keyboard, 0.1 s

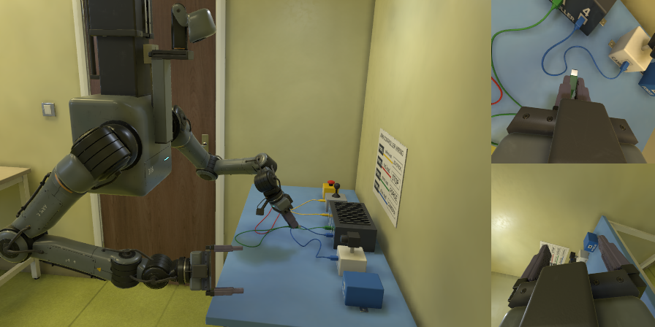R -6 519 855, 100 -4 2, 4 89 -46, 94. L 199 609 1342, 55 83 4, 32 -16 -93, 14. Base. Camera 720, 1 27 96, 100 -2 0

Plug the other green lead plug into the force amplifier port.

L> d5 r1 s24 i1 e3 x10
